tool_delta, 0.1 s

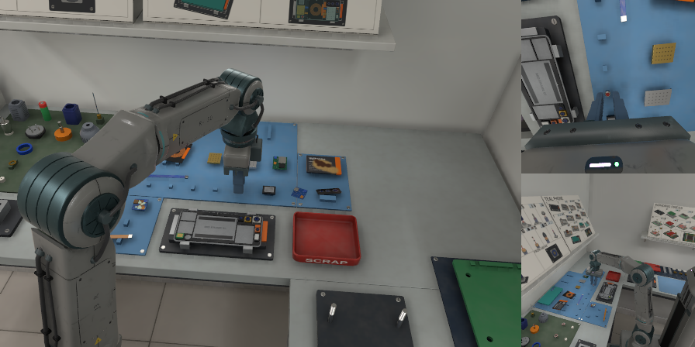R -27 640 667, 0 100 0, 7 0 100, 17. Base. Camera 666, 2 67 74, 100 -3 0

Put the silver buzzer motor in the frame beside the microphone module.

R500500504500500500500 B500500500
